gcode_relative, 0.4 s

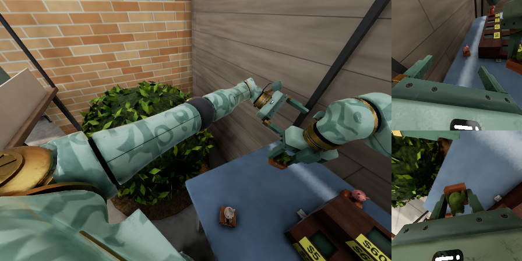R 530 -17 933, 9 27 -96, 31 -92 -23, 46. L 686 -14 977, -2 -95 -31, -86 18 -47, 110. Base. Camera 175 50 1281, 58 44 -68, 60 -80 0

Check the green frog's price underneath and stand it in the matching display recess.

T1 G91 G1 X55.9 Y-65.9 Z58.9 A16.8 B3.1 C-14.1 S35.6
